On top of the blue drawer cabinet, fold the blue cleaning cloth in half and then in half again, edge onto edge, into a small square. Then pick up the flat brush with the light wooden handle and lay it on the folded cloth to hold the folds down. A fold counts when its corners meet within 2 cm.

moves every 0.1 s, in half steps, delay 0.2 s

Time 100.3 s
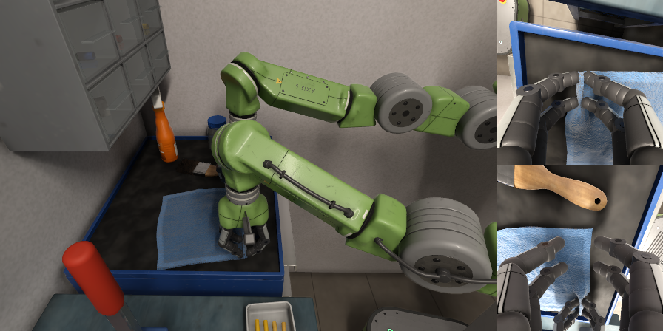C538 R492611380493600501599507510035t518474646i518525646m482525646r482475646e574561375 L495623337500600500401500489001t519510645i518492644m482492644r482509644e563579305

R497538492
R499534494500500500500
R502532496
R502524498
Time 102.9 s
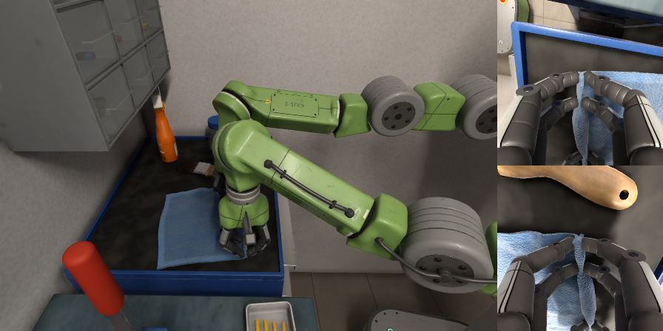C538 R487624378493600501599507510002t518488644i518507642m482510643r482491643e569561374 L495623337500600500401500489001t519510645i518492644m482492644r482509644e563579305

R504506500t500513495
hold
R506508499r500518492
Rt500513494i500484493m500482492
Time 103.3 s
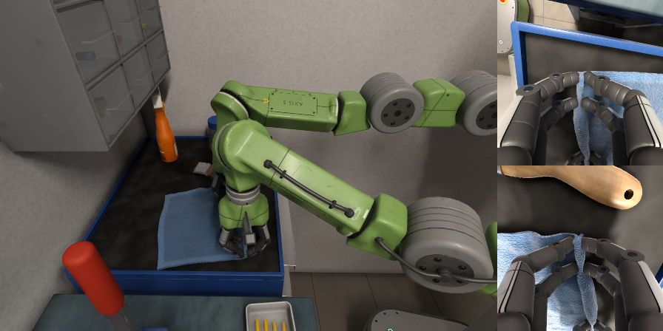C538 R487624378493600501599507510002t518489645i518507643m482509644r482490644e568560374 L495623337500600500401500489001t519510645i518492644m482492644r482509644e563579305

Rr500519492
Rm500481491
Rr500519491
R514506500500502498500t500514494 L506496499500502500500
R528500499500504496500 L512492499500504500500
R538494498500504496500 L520490496500506500500
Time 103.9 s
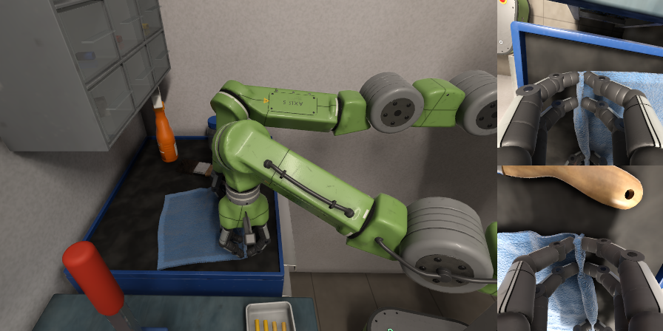C538 R487624378493600501599507509002t518489645i518507643m482510644r482491644e569561374 L495623337500600500401500489001t519510645i518492644m482492644r482509644e563579305

R546490497500506496500i500483492m500480491 L524488495500508500500
R550488499500506496500 L526488495500510500500
R550490499499508494500 L528490495500510500500
R552492496499510492500t500515493m500480490r500520490 L528492495500510500500
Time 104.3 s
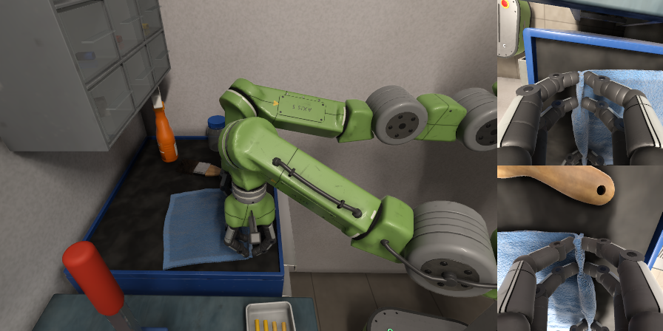C538 R495622377495600501600505505002t518489646i518507643m482509645r482491644e575568373 L499621337500600500400500495001t519510645i518492644m482492644r482509644e567581304

R552494496499510494500 L527496493500510500500
R548496497499508494500 L523496493500510498500
R542496497499508494500 L520496496500508498500
R528496499 L514496498500506500500
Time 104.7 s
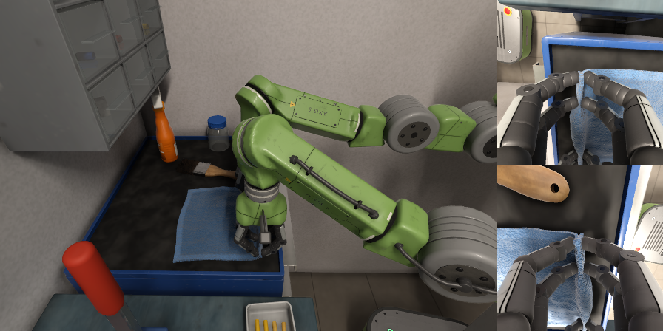C538 R506621377499600500600501498002t518489646i518507643m482509645r482491644e582573373 L505620336500600501400500503001t519510645i518492644m482492644r482509644e571582302

R514498500
hold
hold
hold
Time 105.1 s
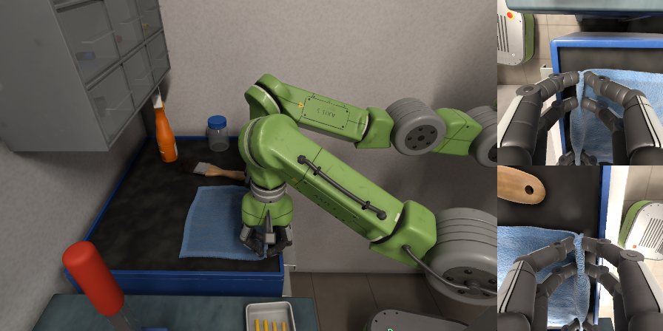C538 R508621377500600500600500497002t518489646i518507643m482509645r482491644e584573373 L506620336500600501400500504001t519510645i518492644m482492644r482509644e572582302

hold
hold
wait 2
R494484499500502504500 L494486499500500504500
R484470498501502508500e494496501 L484474498501500508500e494478501
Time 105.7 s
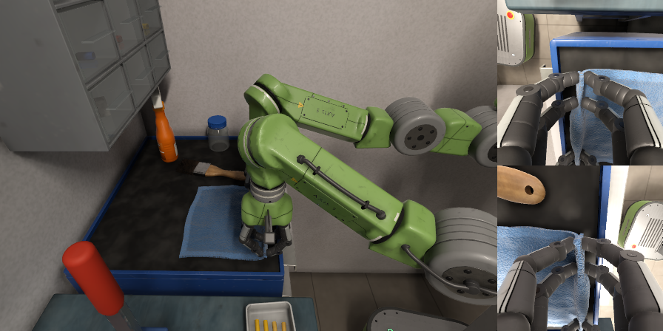C538 R508621377500600500600500497002t518489646i518507643m482509645r482491644e584573373 L506620336500600501400500504001t519510645i518492644m482492644r482509644e572582302

R476464499501500512500e490486499 L475468497503500512500e494480499
R472468499504500514500 L472472497504500516500
R466472498504500520500 L464474498504500520500
R457472497505500524500 L457476497505500524500
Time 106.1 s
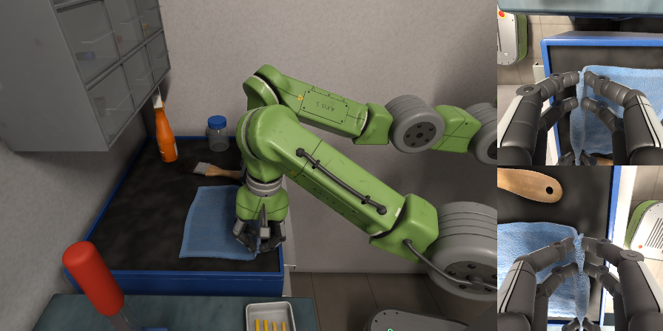C538 R503615377493600501600507496002t518489646i518507643m482509645r482491645e583571373 L501615335492600502400492504001t519510645i518493644m482492644r482509644e571579302

R455480497505502524500 L455480497505500524500i500518491
R455486497505502524500 L458488499504500522500
R460496498502500522500i500483492 L462496498504500522500
R464502498502500522500 L466504498504500522500t500486493
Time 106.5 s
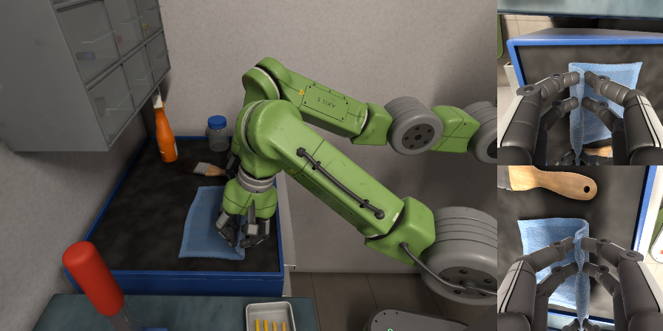C538 R493611376477597505597523496002t518488646i518507643m482509645r482490645e581573371 L491611335477597505403477504001t519510645i518493644m482492644r482509645e569582302

R468510498504500520500r500521490 L468510498504500518500
R472518497504500516500m500480490 L472516497504500516500
R476518499502500514500 L478518498503500512500
R482518500501500510500 L484518498503500510500r500480490
